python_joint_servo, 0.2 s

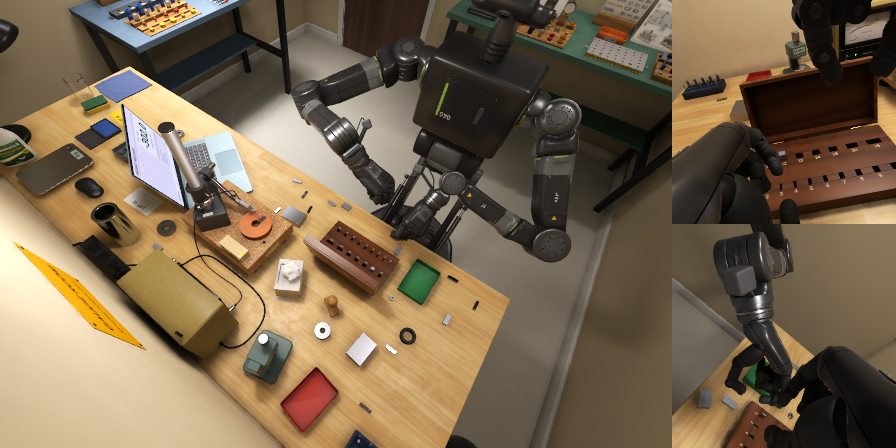R joints 66 40 -57 108 101 -74 -35, 393 -61 997, -3 13 -99, -9 99 13, 10, tips 15 29 124, 16 65 125, 7 44 74, -10 40 66, -22 39 59. L joints 44 32 -76 131 3 -85 103, 382 8 879, 19 -43 -88, -97 -19 -12, 14, tips 17 -27 106, 17 -67 108, 6 -43 74, -10 -41 66, -21 -39 59. Torso joints 303. Base. Camera 926 139 1712, -45 -29 -84, -59 80 4
right.servo_j([1.153, 0.705, -0.999, 1.882, 1.769, -1.286, -0.607])
right.gripper.move(0.010)
right.move_thumb(0.015, 0.029, 0.124)
right.move_index(0.016, 0.065, 0.125)
right.move_middle(0.007, 0.044, 0.074)
right.move_ring(-0.010, 0.040, 0.066)
right.move_little(-0.022, 0.039, 0.059)
left.servo_j([0.771, 0.563, -1.335, 2.280, 0.047, -1.481, 1.806])
left.gripper.move(0.014)
left.move_thumb(0.017, -0.027, 0.106)
left.move_index(0.017, -0.067, 0.108)
left.move_middle(0.006, -0.043, 0.074)
left.move_ring(-0.010, -0.041, 0.066)
left.move_little(-0.021, -0.039, 0.059)
torso.move(0.303)
base.move(0.000, 0.000, 0.000)

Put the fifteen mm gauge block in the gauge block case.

right.move_ring(-0.010, 0.041, 0.066)
left.servo_j([0.817, 0.638, -1.387, 2.272, 0.072, -1.318, 1.680])
left.move_thumb(0.017, -0.026, 0.107)
left.move_index(0.017, -0.068, 0.108)
left.move_little(-0.022, -0.039, 0.059)
